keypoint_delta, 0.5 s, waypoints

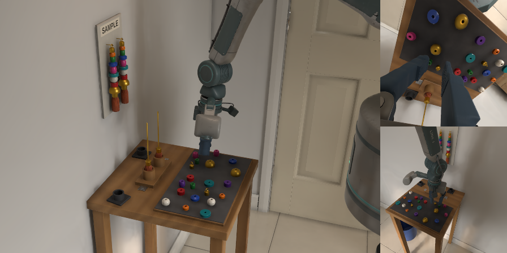R 51 731 1275, -10 99 -6, -9 -7 -99, 33. Base. Camera 1609, 0 45 89, 100 -1 0

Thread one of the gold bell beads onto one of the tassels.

R508534518517502485529497485 B500500500
